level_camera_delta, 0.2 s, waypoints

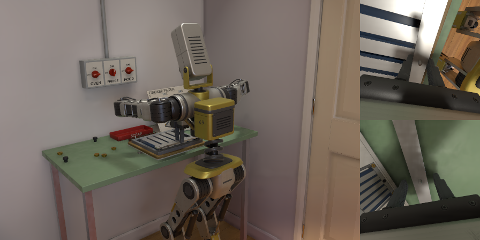R 112 633 2127, 0 100 0, 50 0 -87, 56. L -17 586 1708, 0 100 0, 62 0 -79, 31. Base. Camera 652, -1 27 96, 100 3 0

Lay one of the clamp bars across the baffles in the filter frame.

R500505500500500500500 L500507500500500500490 B500500500
